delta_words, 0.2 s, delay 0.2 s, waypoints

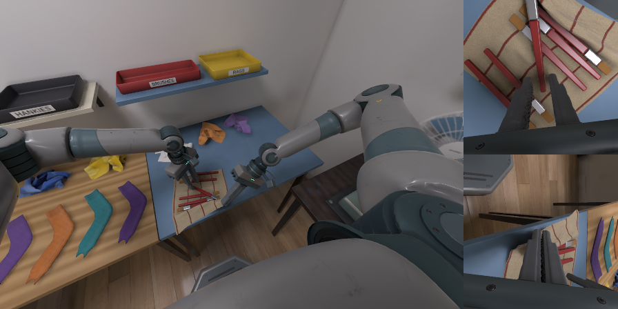R -26 594 261, -62 69 -37, -71 -69 -10, 2. L -169 605 349, 11 99 -6, -46 0 -89, 26. Base. Head -23 49. Camera 650, 0 76 65, 100 0 0

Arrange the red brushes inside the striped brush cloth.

R right 0 tipaway 0 close 2 L right 2 down 13 near 1 tipaway 0
